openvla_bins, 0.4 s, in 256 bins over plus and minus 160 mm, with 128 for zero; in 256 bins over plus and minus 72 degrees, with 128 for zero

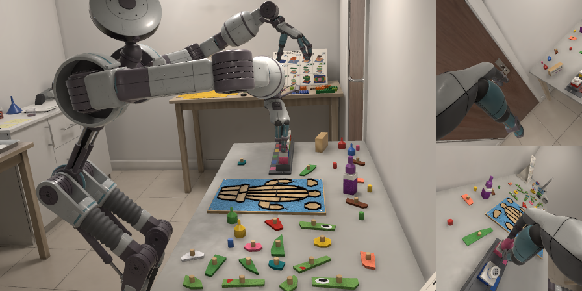R 234 -1 1529, 8 95 29, -5 29 -96, 14, tips 21 34 153, 23 82 155, 9 56 79. L 355 -421 1989, 9 95 29, -87 -7 48, 119, tips 22 14 152, 30 -130 154, 6 -130 154. Base. Camera 557, -8 -95 -29

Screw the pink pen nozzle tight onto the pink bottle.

129 127 127 123 60 107 45 129 125 128 128 131 128 128 127 136 128 128 128 128 128 128 255 128 128 128 128 128 128 128 128 128 128 128 128
